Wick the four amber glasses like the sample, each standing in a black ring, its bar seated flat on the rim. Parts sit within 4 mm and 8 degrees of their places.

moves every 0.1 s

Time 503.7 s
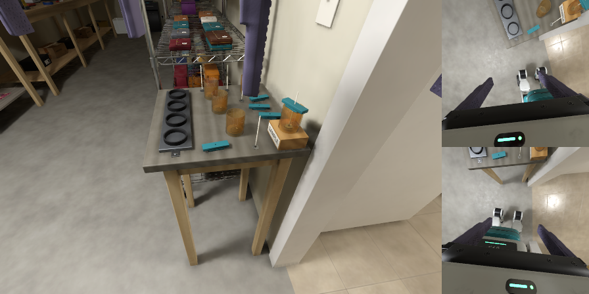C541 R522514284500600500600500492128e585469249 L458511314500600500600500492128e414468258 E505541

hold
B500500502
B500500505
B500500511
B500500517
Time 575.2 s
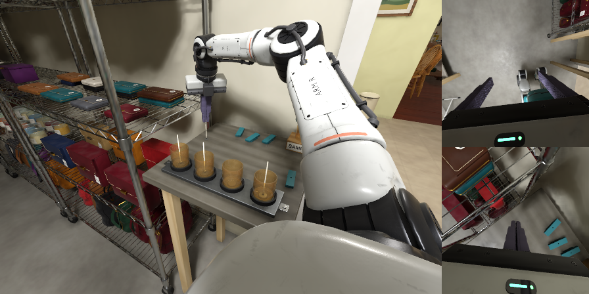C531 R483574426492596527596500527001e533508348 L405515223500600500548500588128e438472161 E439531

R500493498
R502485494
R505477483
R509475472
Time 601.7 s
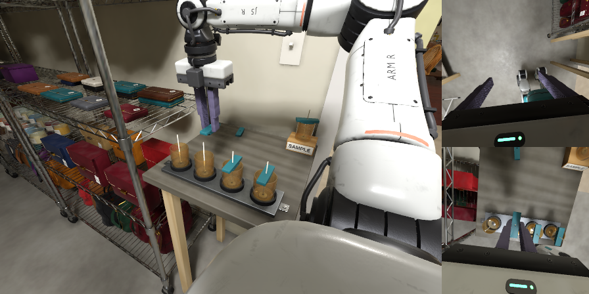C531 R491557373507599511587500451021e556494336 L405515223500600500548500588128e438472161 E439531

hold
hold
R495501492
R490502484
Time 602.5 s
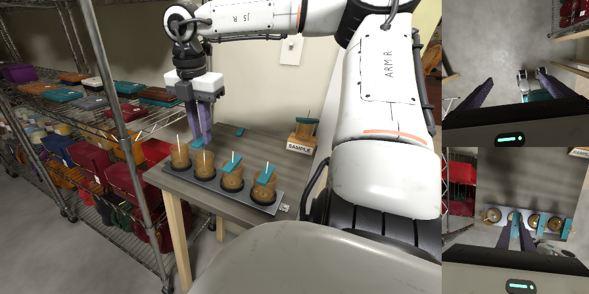C531 R486563365507599512587500451021e554493336 L405515223500600500548500588128e438472161 E439531

R500521500
R500520500
R500519500
R500516500
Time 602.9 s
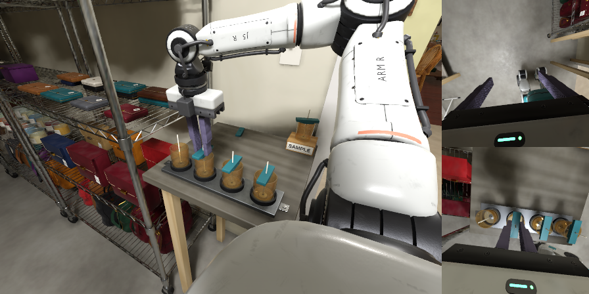C531 R486572365507599511587500451021e554496338 L405515223500600500548500588128e438472161 E439531

R500510500
hold
hold
R500501500
R500501500500500500513
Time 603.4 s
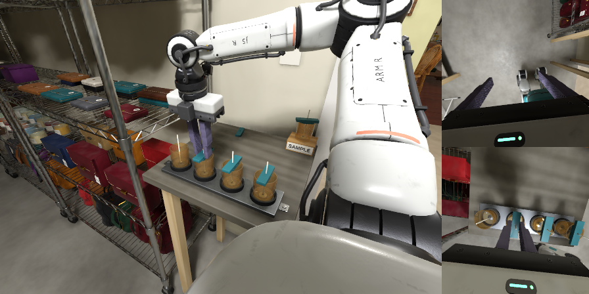C531 R486573365507599512587500451021e554496339 L405515223500600500548500588128e438472161 E439531

hold
hold
hold
hold
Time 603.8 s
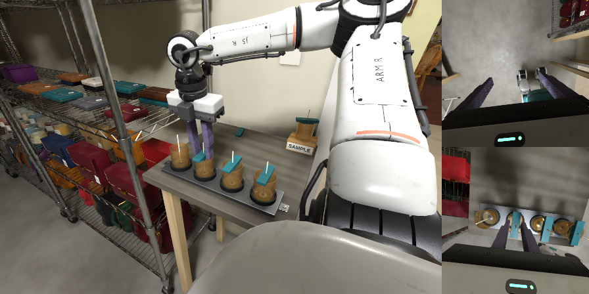C531 R486574365507599512587500451034e554496339 L405515223500600500548500588128e438472161 E439531

hold
R500499500
R500492501
R502485504
R507479515
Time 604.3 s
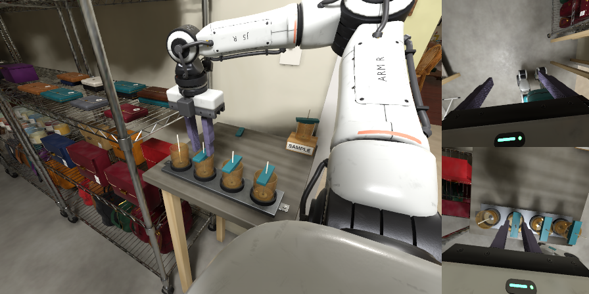C531 R487570365507599512587500451034e554496338 L405515223500600500548500588128e438472161 E439531

R513479528501499500500
R517490538502497499500
R520502544502496499500
R521510546503496498500
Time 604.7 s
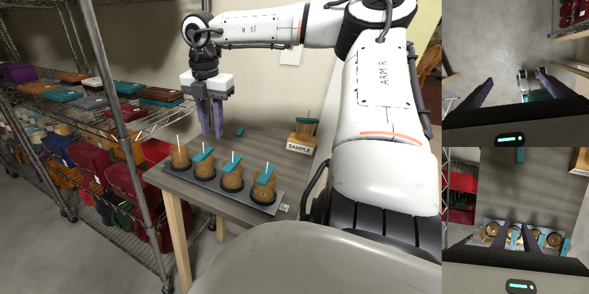C531 R492565378507599514589500454034e557499339 L405515223500600500548500588128e438472161 E439531

R520513546504496498510
R520514545504496498500
R520514545503496499500
R520515545503496499500
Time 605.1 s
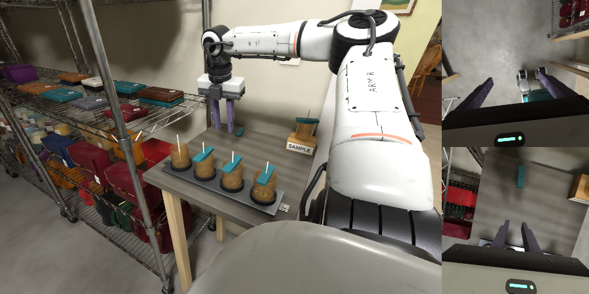C531 R502571401508598518592500460034e556505343 L405515223500600500548500588128e438472161 E439531

R521515546504496498500
R520514546504496498500
R519513545504496499500
R518513543504497499500
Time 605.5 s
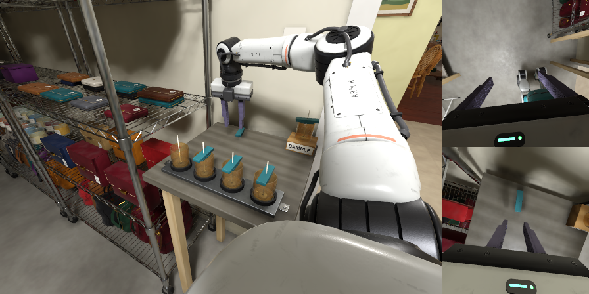C531 R512578421509597523594500466044e552510347 L405515223500600500548500588128e438472161 E439531

R517512540503498499500
R512509529
R506506518
R502502510
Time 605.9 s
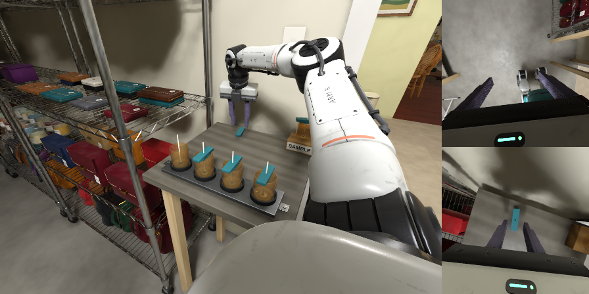C531 R517582434509596525594500467044e544514350 L405515223500600500548500588128e438472160 E439531

hold
R500500501
R500500501
hold
